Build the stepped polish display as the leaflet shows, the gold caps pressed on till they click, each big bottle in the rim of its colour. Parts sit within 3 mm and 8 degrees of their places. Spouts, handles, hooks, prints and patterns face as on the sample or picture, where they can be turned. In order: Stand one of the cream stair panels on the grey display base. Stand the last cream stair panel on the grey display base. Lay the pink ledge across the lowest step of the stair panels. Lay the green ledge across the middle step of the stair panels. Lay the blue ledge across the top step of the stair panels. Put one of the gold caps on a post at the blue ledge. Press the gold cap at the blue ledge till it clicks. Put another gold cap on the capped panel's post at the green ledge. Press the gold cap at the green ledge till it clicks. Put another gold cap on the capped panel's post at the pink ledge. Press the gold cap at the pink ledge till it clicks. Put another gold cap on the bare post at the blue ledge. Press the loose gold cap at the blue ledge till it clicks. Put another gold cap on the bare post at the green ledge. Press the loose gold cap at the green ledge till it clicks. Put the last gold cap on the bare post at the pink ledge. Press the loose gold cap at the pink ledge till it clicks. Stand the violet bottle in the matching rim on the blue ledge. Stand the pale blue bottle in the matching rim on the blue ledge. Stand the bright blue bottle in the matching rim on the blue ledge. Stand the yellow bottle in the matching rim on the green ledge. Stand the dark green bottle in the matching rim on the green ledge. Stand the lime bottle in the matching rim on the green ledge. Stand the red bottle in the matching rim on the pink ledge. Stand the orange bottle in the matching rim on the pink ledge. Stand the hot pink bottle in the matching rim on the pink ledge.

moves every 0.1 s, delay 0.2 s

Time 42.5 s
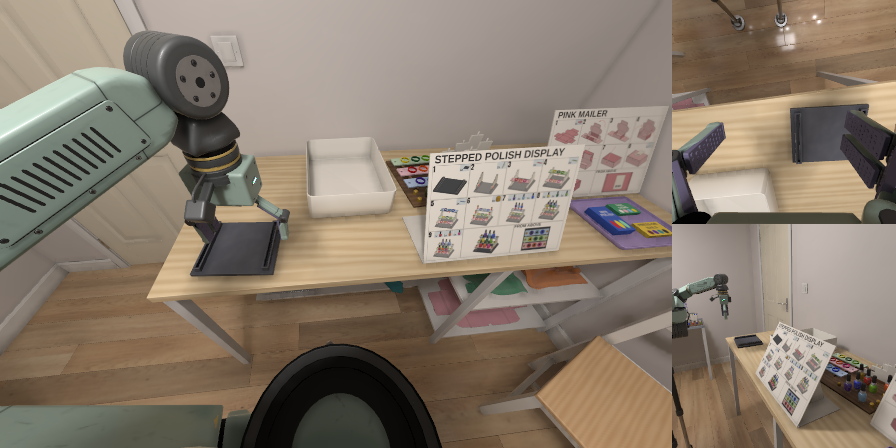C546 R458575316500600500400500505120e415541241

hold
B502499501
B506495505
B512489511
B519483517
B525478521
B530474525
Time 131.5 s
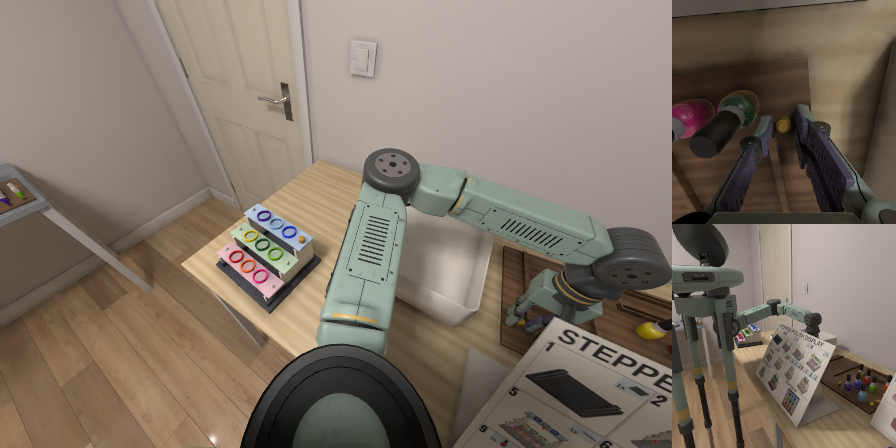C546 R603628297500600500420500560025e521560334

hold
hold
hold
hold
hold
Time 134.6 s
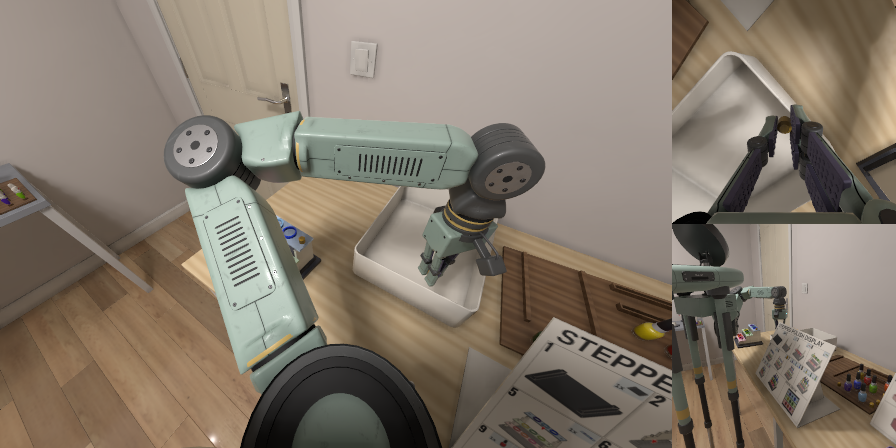C546 R543595310500600500406500467013e451541317

R470499506500481500500
R470499506500481501500
R470500506500481501500
R471500506500482500500
R470499507500482500500
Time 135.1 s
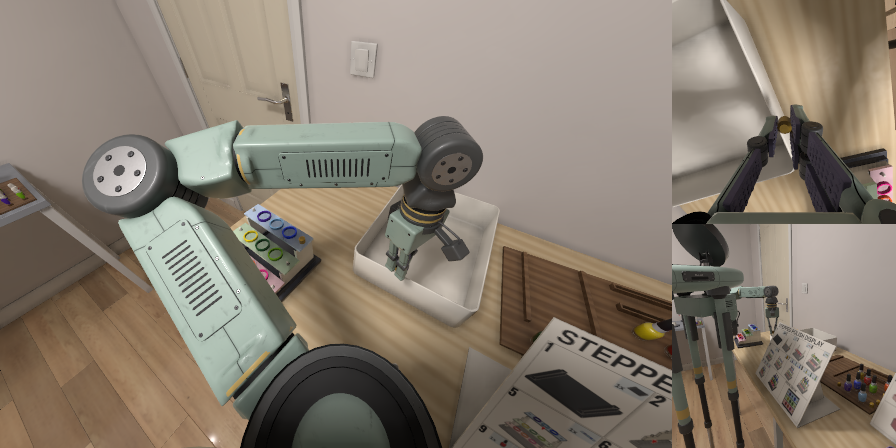C547 R527595313500600500423500436013e436541303

R469499507500481500500
R469499506500481500500e480500468
R468499506500481501500
R467499507500481501500
R465499508500481501500
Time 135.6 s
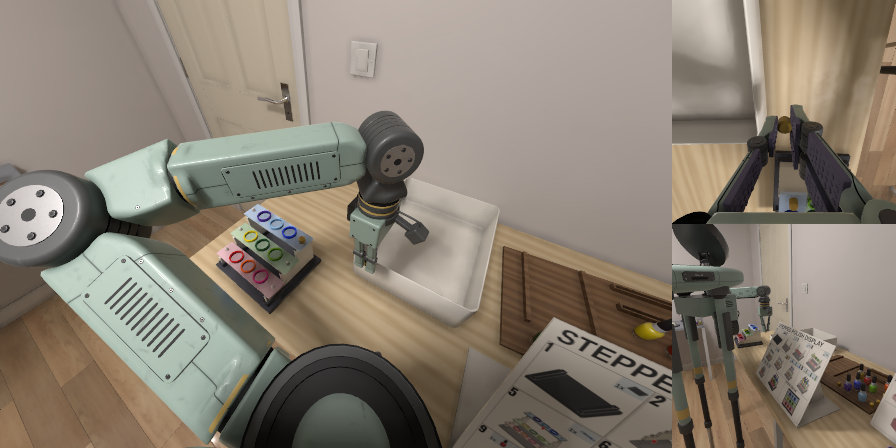C547 R511594317501600500449500414013e424543287

R464500508500482500500
R462500508500481500500
R461500508500481500500
R459501508500482501500
R454506509500483501500
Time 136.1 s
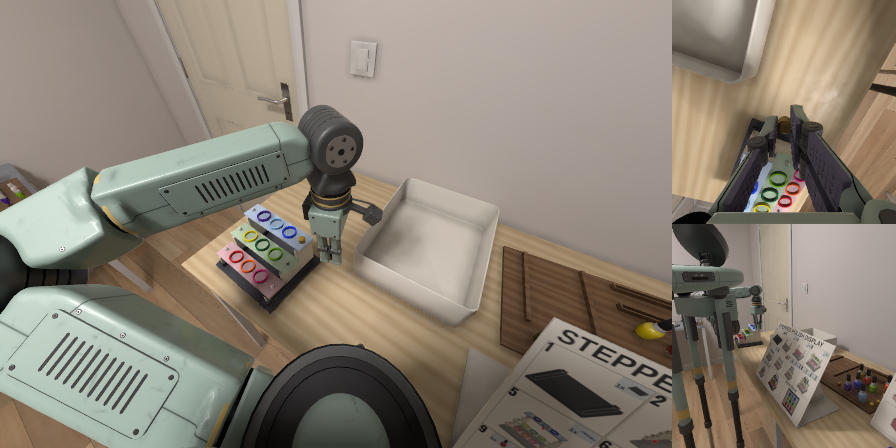C546 R490594321501600500485500401013e416546270

R455512509500485501500
R464519508500491501500
R474523505
R488519503
R495514501
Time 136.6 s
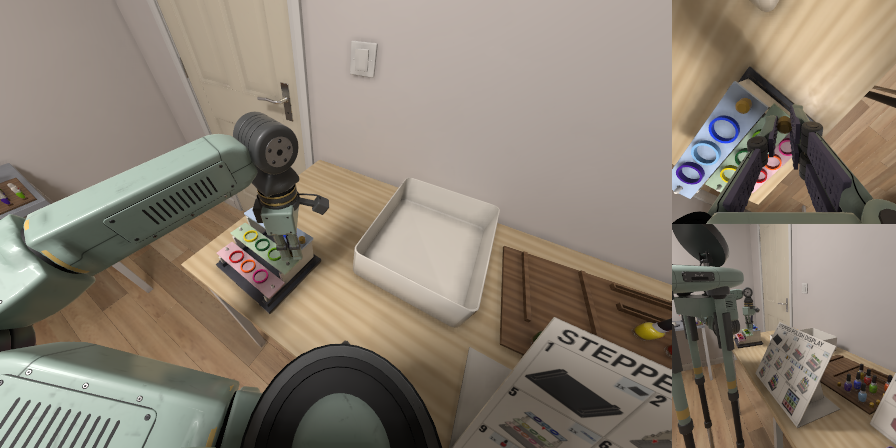C546 R470600325500600499506499400013e411553258

R500507500
Re500498498
hold
R500500500
hold
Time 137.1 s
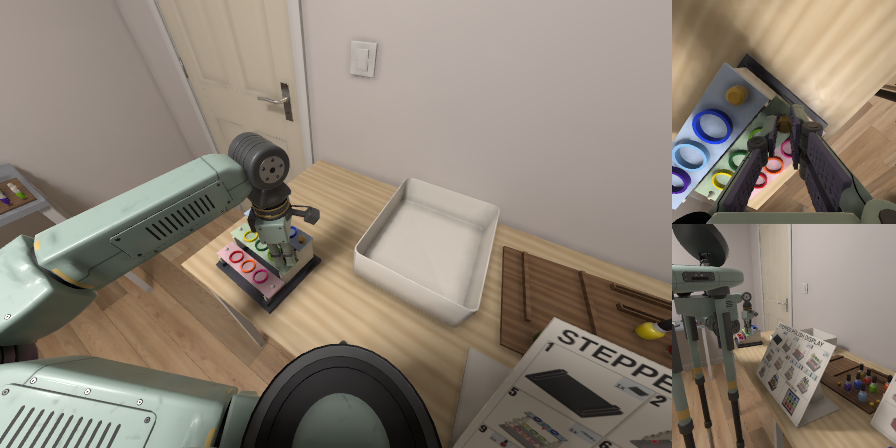C546 R468605326500600500506500400013e411554257

R500503500
R500505500501500500500
R500507500
R500508500
R500507500
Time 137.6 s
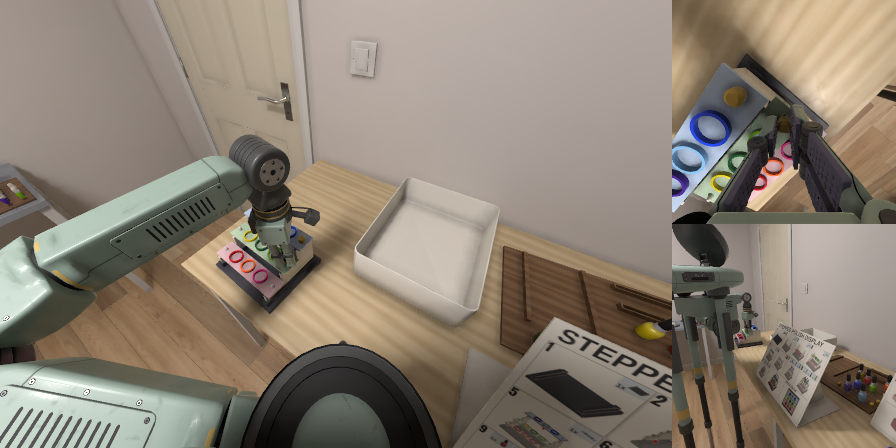C546 R468606326500600500506500400013e410555257

R500505500
hold
R500501500
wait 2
R500501500500500500510
R500501500500500500507
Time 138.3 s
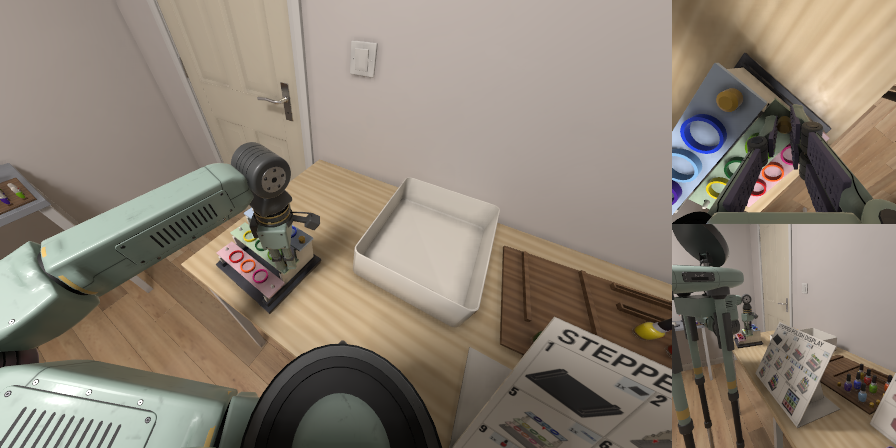C546 R468609326500600501506501400013e410556257

hold
hold
R500496500
R500489500
R500487499
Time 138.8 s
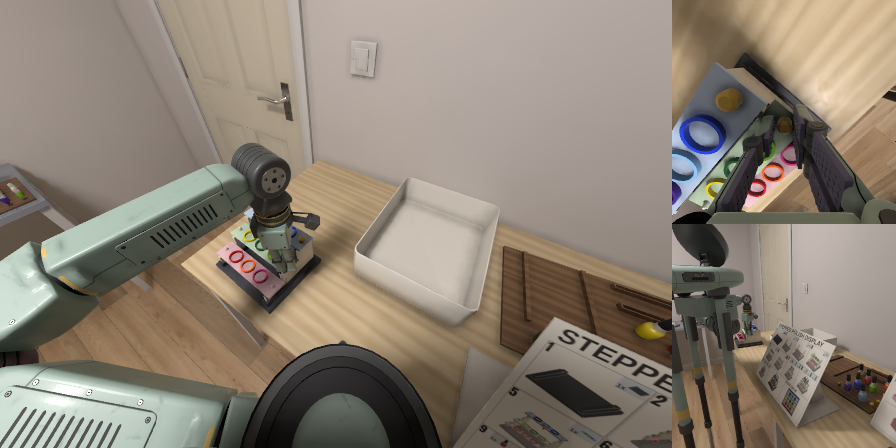C546 R468608326500600501506501400021e410556256

R501491496
R501496495
R500499497
hold
R500501500500500500479
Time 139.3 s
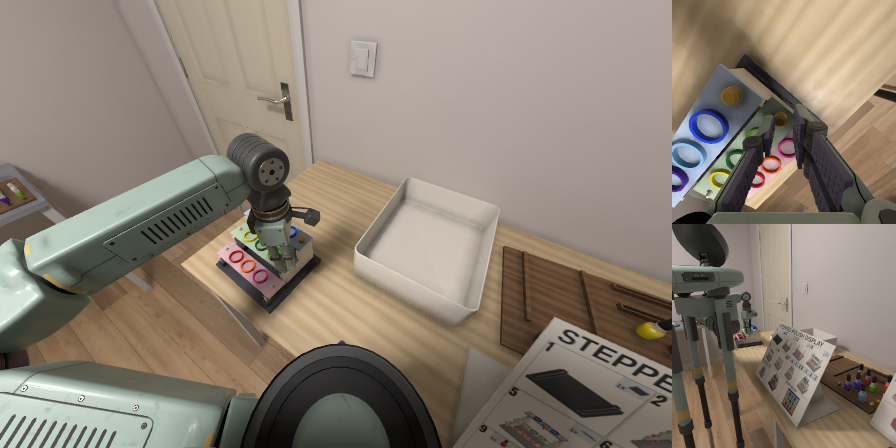C546 R468604324500600501506501400021e410554255

R500500500
hold
hold
hold
hold
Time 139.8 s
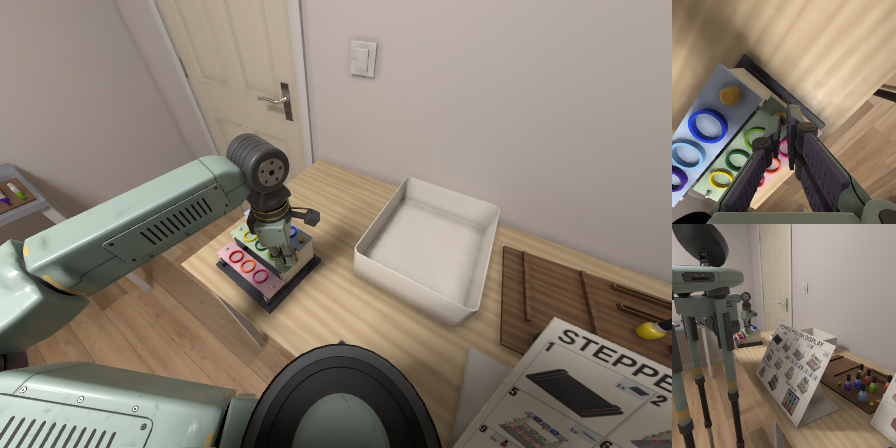C546 R468604324500600501506501400000e410554255

R500501500
R500503500
R500506500
R500509500
R500511500
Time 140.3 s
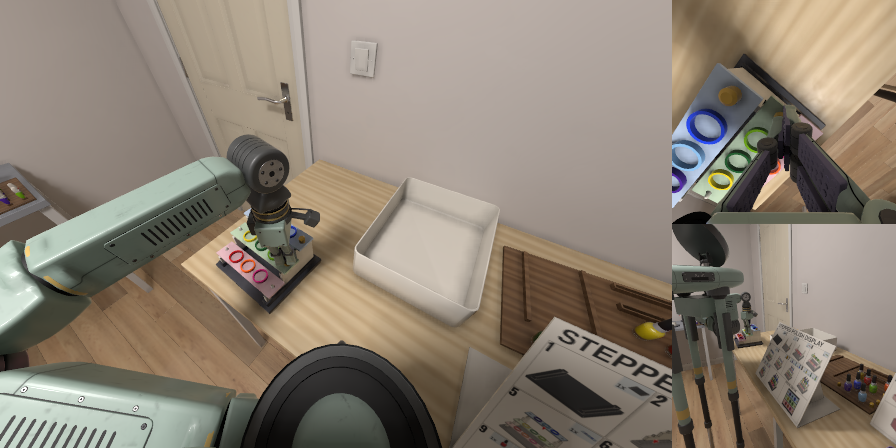C546 R468605324500600501506501400000e410555255

R500516500
R500519500
R500519500
hold
hold
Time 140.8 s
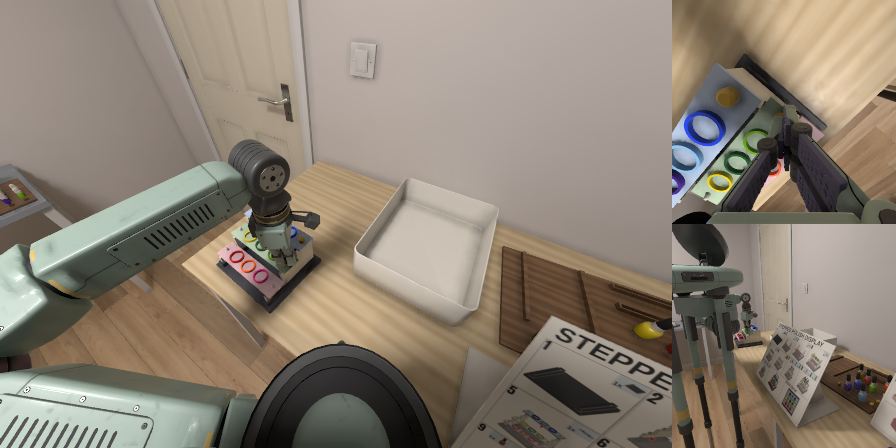C546 R468606325499600502506502400000e410556256

R500512500499500500500
R501504500500500500500
R504492499
R511480498
R526476495
R540482492500501500534
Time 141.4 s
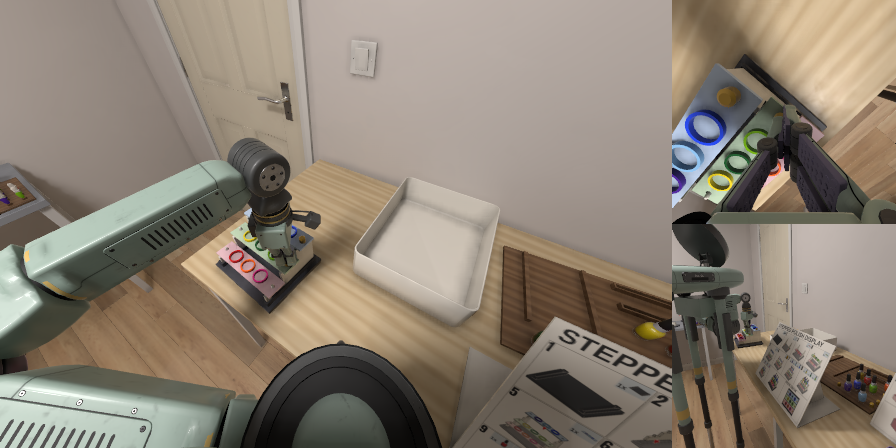C547 R470603324499600503506503400000e411553255

R549492490
R553498489500502500500
R555501487499502499500
R556502487499502499500e519492550
R556503487500502499500e522503559
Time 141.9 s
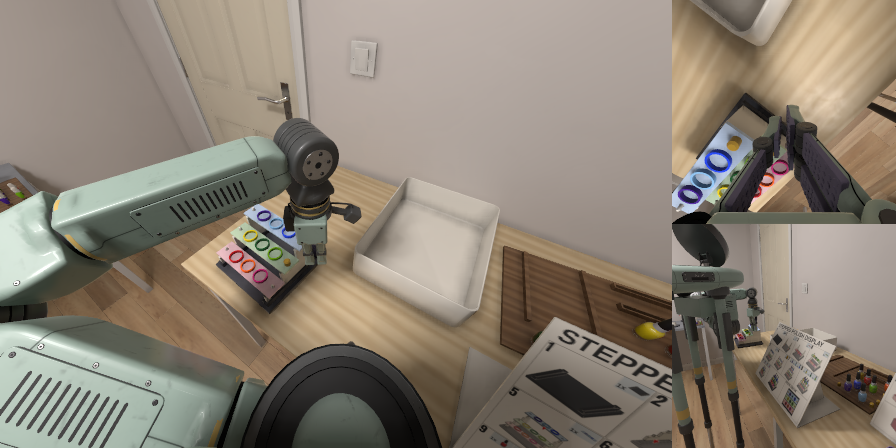C546 R492597319499600503504503400013e418542272

R554503487500502499500e527504559
R555503486500502499500e535503559
R555503485499503499500e542500556
R554503486499503499500e547502554
R554502485500503499500e552502550
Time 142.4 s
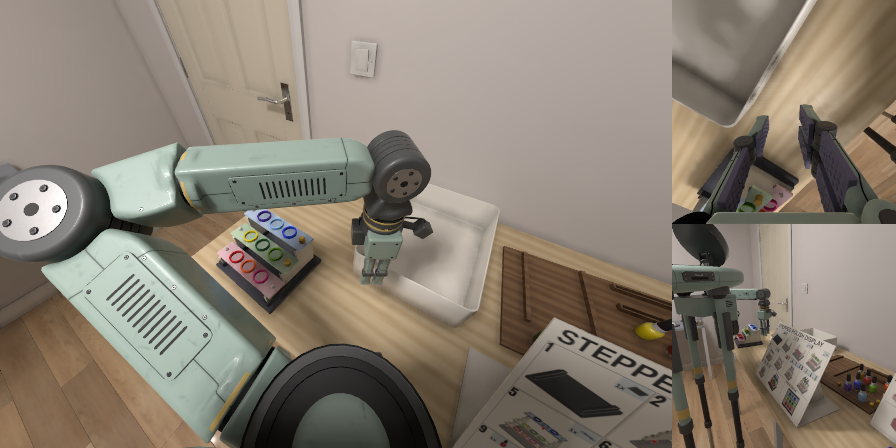C546 R521599312499600502500502400034e435542302

R554502485500503499500e556505546
R555503484500503499500e561505541
R554503484499502499500e562502533
R553502483499503499500e564508529
R553502483500503499500e564507522
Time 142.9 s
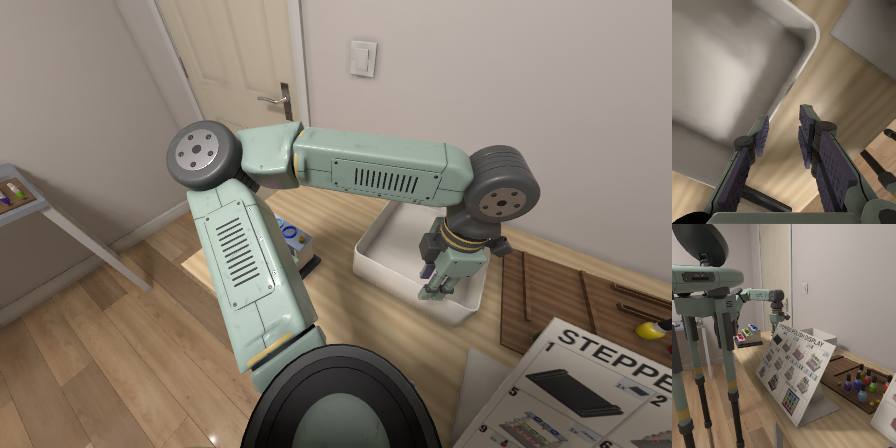C547 R549600304499600502495502400034e466543325

R554503483500503499500
R553503483500503499500
R553502482500503499500e561504505
R553502482500503499500e562514504
R553503481e561512498
